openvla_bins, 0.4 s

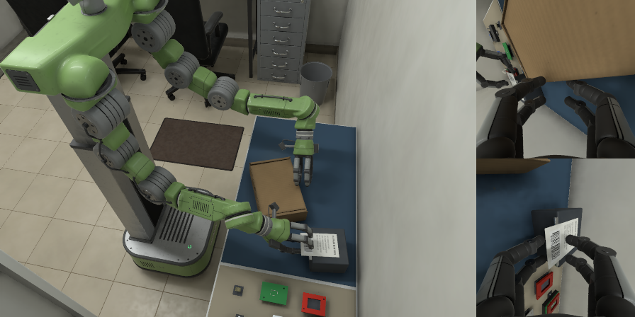R 204 262 1062, 81 41 42, 58 -46 -67, 32, tips 19 -24 146, 18 24 146, -18 24 147, -18 -24 147. L 231 80 1219, -1 99 12, 32 -11 94, 32, tips 18 24 147, 18 -24 147, -18 -24 147, -18 23 146. Base. Camera 1091, -5 -62 -79

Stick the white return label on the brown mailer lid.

134 131 131 128 128 128 37 128 132 128 128 123 128 128 123 128 128 133 128 128 128 128 128 128 128 65 128 128 128 128 128 128 128 128 128 128 128 128 128 128 128
